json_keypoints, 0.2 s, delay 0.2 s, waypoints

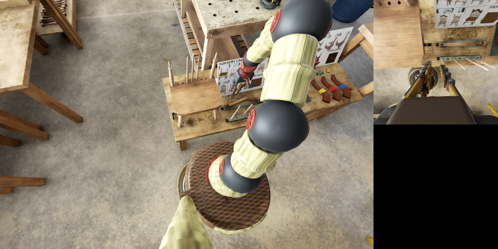R 510 -250 366, 0 1 -100, 0 -100 -1, 24. Base. Camera 32 176 1236, 35 -8 -93, -23 -97 0
{"arm": {"points": [509.2, -250.8, 485.5, 509.5, -227.6, 365.8, 509.6, -271.5, 365.3]}, "base": [0.0, 0.0, 0.000]}

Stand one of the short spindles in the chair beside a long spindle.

{"arm": {"points": [460.5, -296.2, 429.3, 460.3, -274.1, 309.3, 460.3, -318.0, 309.3]}}
